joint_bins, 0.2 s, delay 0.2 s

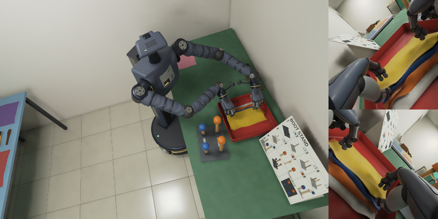R joints 65 -14 -94 67 18 -104 106, 545 110 50, 20 -17 -96, 86 -44 26, 24, tips 15 27 124, 24 66 126, 6 66 126, -10 40 65, -21 39 59. L joints 46 40 -44 67 92 -50 -55, 661 245 49, 20 -17 -97, -57 78 -25, 24, tips 15 -27 125, 24 -66 125, 6 -66 126, -10 -40 65, -22 -40 58. Torso joints 695. Base. Camera 872 -626 1489, -45 30 -84, 78 59 -21

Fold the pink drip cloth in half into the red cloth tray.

128 127 128 128 128 127 128 65 128 128 128 128 128 128 128 128 128 128 128 128 128 128 128 128 128 128 129 128 128 128 64 128 128 128 128 128 128 128 128 128 128 128 128 128 128 129 128 128 128 128
